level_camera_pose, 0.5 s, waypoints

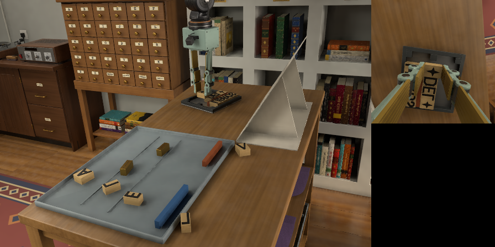R 41 455 1367, -1 100 -1, -72 0 69, 41. Camera 533, -2 41 91, 100 6 0
R510614592499600499428500569041

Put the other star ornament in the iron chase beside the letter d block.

R510614592500600500428500569037
